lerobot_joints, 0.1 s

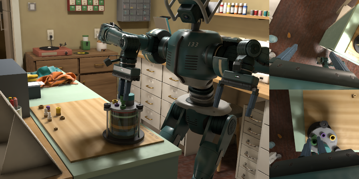R joints 105 8 -97 78 -81 87 -109, 499 19 199, 12 -2 -99, -3 -100 2, 21. L joints 130 97 -108 127 -91 92 -150, 359 407 220, 34 0 -94, 0 -100 0, 110. Torso joints 354. Base. Camera 1332 928 575, -67 -69 -27, -72 70 2
{"right_j1.pos": 105.3, "right_j2.pos": 7.7, "right_j3.pos": -97.2, "right_j4.pos": 78.2, "right_j5.pos": -81.2, "right_j6.pos": 86.8, "right_j7.pos": -108.5, "right_grip.pos": 19, "left_j1.pos": 129.7, "left_j2.pos": 97.3, "left_j3.pos": -108.3, "left_j4.pos": 126.7, "left_j5.pos": -91.2, "left_j6.pos": 92.3, "left_j7.pos": -150.5, "left_grip.pos": 100, "t1.pos": 354.4, "forward.pos": 0.0, "left.pos": 0.0, "turn_left.pos": 0.0}

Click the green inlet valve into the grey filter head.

{"right_j1.pos": 104.4, "right_j2.pos": 7.7, "right_j3.pos": -97.8, "right_j4.pos": 78.6, "right_j5.pos": -82.0, "right_j6.pos": 85.9, "right_j7.pos": -108.2, "right_grip.pos": 9, "left_j1.pos": 129.7, "left_j2.pos": 97.3, "left_j3.pos": -108.4, "left_j4.pos": 126.6, "left_j5.pos": -91.2, "left_j6.pos": 92.2, "left_j7.pos": -150.5, "left_grip.pos": 100, "t1.pos": 354.4, "forward.pos": 0.0, "left.pos": 0.0, "turn_left.pos": 0.0}
